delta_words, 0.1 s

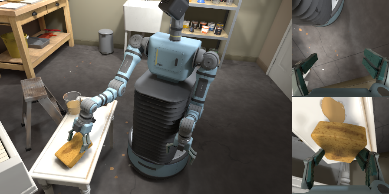R -297 809 701, -30 93 -21, 84 15 -53, 89. L 240 862 693, 0 100 0, 91 0 -41, 120. Camera 1382, 4 57 82, 100 -7 0

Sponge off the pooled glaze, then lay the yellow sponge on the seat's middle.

R right 21 up 1 near 1 tipaway 1 cw 9 tipright 1 close 1 L right 0
